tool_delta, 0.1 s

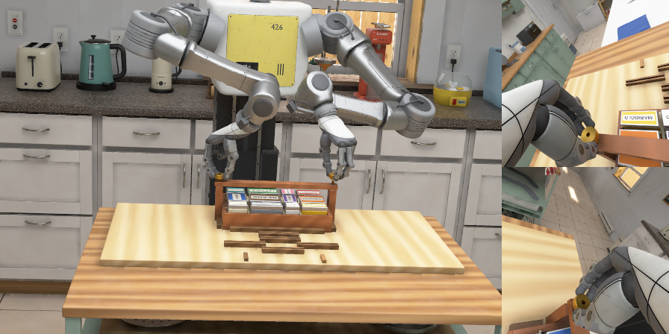R -50 573 1963, 0 100 1, -85 -1 52, 17, tips 16 33 134, 26 67 135, 7 67 135, -11 47 60. L 246 563 1983, 0 100 0, -63 0 78, 17, tips 16 -34 134, 25 -68 136, 7 -66 135, -11 -47 60. Base. Camera 715, 1 27 96, 100 -5 0

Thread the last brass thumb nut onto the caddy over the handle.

R500500500500500500485t499518494i498492497m499491496r500500500 L500501501501499500485t500484495i499509497m500508497r500500500 B500500500
